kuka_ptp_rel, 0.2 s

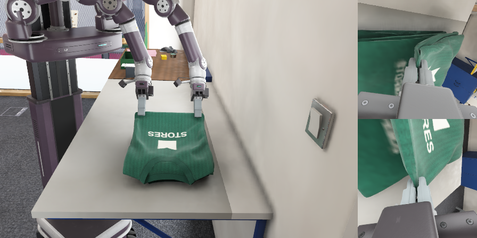R joints -58 61 33 63 -53 49 62, 383 73 140, 42 -47 -78, 51 -58 63, 7. L joints 19 54 51 49 78 36 -47, 554 225 138, 42 -47 -78, 52 -58 63, 7. Torso joints 899. Base. Camera 1201 -712 632, -57 71 -41, 77 64 5

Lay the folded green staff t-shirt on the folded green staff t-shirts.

R: PTP_REL {A1 -1.30, A2 2.24, A3 -0.61, A4 -1.78, A5 1.16, A6 -0.03, A7 0.09}
R: GRIP(4.1)
L: PTP_REL {A1 1.20, A2 1.09, A3 0.62, A4 -0.66, A5 -0.02, A6 -0.32, A7 -1.43}
L: GRIP(4.6)
